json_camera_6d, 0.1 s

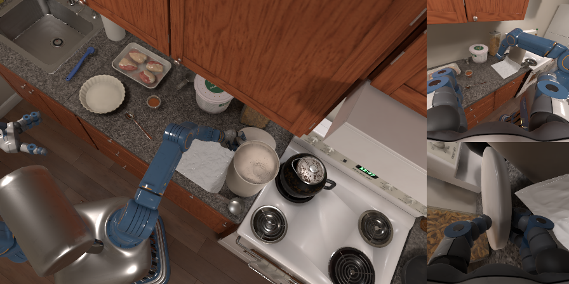R 141 -4 1598, 84 17 52, -47 71 53, 19, tips 0 -21 116, 15 21 118, -15 21 118. L -596 -26 1052, 88 -16 45, 37 82 -43, 115, tips 0 72 116, 15 -71 117, -15 -71 117. Camera 1534, 11 -37 -92
{"right": {"position": [0.141, -0.004, 1.598], "rotation": [0.275, 0.683, -0.677, -0.470, 0.709, 0.526], "gripper": 0.019, "thumb": [0.000, -0.021, 0.116], "index": [0.015, 0.021, 0.118], "middle": [-0.015, 0.021, 0.118]}, "left": {"position": [-0.596, -0.026, 1.052], "rotation": [0.296, -0.545, -0.785, 0.372, 0.822, -0.431], "gripper": 0.115, "thumb": [0.000, 0.072, 0.116], "index": [0.015, -0.071, 0.117], "middle": [-0.015, -0.071, 0.117]}}

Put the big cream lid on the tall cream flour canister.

{"right": {"position": [0.141, -0.004, 1.598], "rotation": [0.275, 0.683, -0.677, -0.470, 0.709, 0.526], "gripper": 0.010, "thumb": [0.000, -0.016, 0.116], "index": [0.015, 0.016, 0.118], "middle": [-0.015, 0.016, 0.118]}, "left": {"position": [-0.596, -0.026, 1.052], "rotation": [0.296, -0.545, -0.785, 0.372, 0.822, -0.430], "gripper": 0.115, "thumb": [0.000, 0.072, 0.116], "index": [0.015, -0.071, 0.117], "middle": [-0.015, -0.071, 0.117]}}
